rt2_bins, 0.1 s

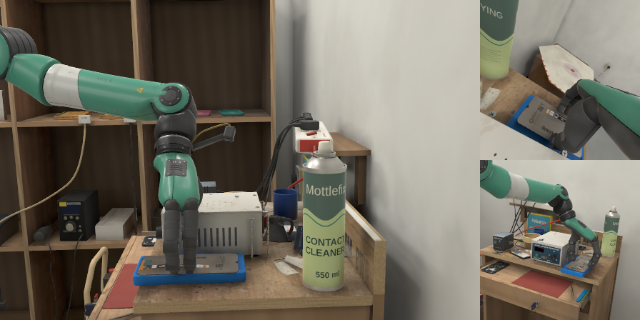R 768 243 39, -1 1 -100, 69 -72 -1, 54, tips 21 20 153, 30 93 154, 6 96 155. Camera 1382 -284 340, -67 72 -18, 74 68 -2

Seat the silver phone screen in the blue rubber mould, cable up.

0 128 128 129 128 128 128 172 128 128 128 128 128 128 128 128 128
